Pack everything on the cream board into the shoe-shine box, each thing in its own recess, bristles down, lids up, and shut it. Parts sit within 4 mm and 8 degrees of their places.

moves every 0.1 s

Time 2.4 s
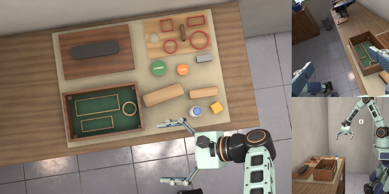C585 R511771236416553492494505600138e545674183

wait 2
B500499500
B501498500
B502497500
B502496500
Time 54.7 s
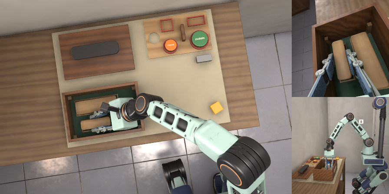C585 R458832258436575483484509598033e555719234

R501507500
R500507500
R500506500
R500504500
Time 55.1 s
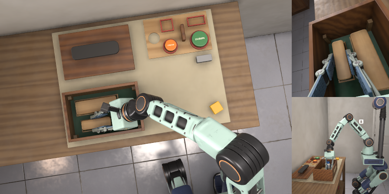C585 R458835258436575483484509598033e555720236

hold
hold
R500500500500501500510
R500500500500500500506
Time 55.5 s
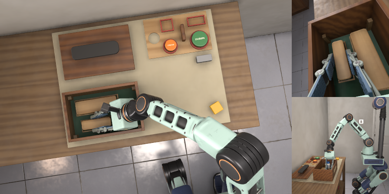C585 R458835258436575483485509598038e555720236

hold
hold
hold
hold
R500494500
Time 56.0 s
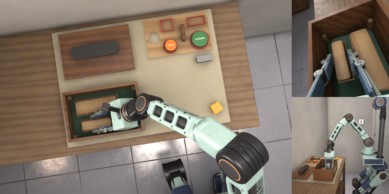C585 R458835258436575483485509598039e555721236

R501486501500501500500
R505476503500502501500
R510468506500504503500
R518469512500507506500
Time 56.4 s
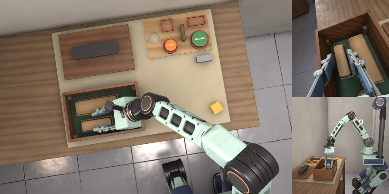C585 R461823260433573486489508599039e558715230

R526475517500511510500
R529482518500514511500
R529486518501515511500
R529490519502515510500
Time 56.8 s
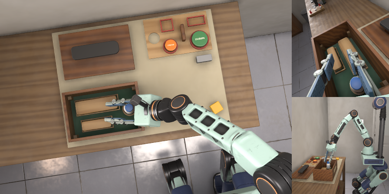C585 R474816268421561503509507599039e573710226

R532492521502515509535
R533493521502516508500
R534494522502517507500
R536496523503518505500
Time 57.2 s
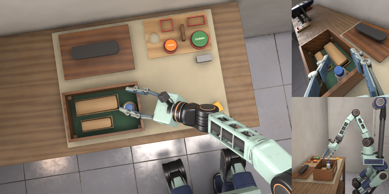C585 R489813278418552525533506594064e582708221

R537498526503518503500
R534498531502517501500e505496492
R534498536501518500500
R535499535500518499500
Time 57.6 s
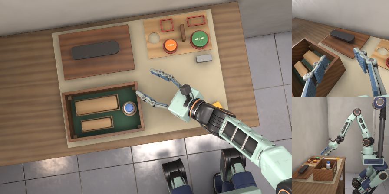C585 R505812292427549548557504582074e584706217

R536501532500518498500
R536502528499518497500
R536504522497518496500
R536506517496518495500
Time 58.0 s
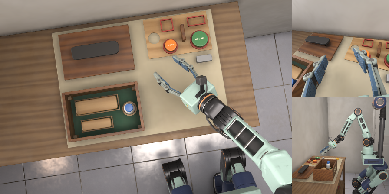C585 R521813303445554564577504563074e582704214

R536508513495517494500
R535510508494516494500
R536511505492516494500
R533512507491516495500
